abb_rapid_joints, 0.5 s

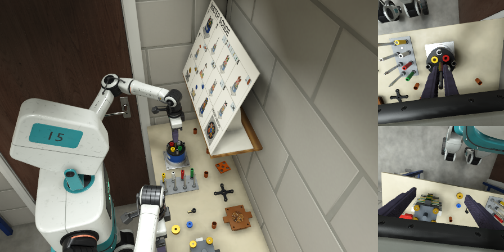R joints 139 52 -100 124 -49 97 -108, 295 -195 262, 0 0 -100, 0 100 0, 128. L joints 120 55 -111 97 -73 92 -142, 465 311 165, 0 0 -100, 2 100 0, 13. Torso joints 341. Base. Camera 280 -642 1254, 18 67 -72, 97 -25 1
T_ROB_R: MoveAbsJ [139.0,51.6,-100.4,123.7,-49.2,97.2,-108.0], vmax, fine, tool0;
T_ROB_R: g_MoveTo 128.0;
T_ROB_L: MoveAbsJ [120.2,55.0,-110.9,97.0,-73.0,92.3,-142.2], vmax, fine, tool0;
T_ROB_L: g_MoveTo 12.8;
Set_torso [340.7];
Set_base [0.0,0.0,0.0];

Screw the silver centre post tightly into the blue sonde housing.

T_ROB_R: MoveAbsJ [139.1,51.5,-100.3,123.7,-49.2,97.2,-108.0], vmax, fine, tool0;
T_ROB_L: MoveAbsJ [118.3,55.3,-108.2,96.8,-73.9,93.4,-163.1], vmax, fine, tool0;
T_ROB_L: g_MoveTo 27.8;
Set_base [0.1,0.0,0.0];
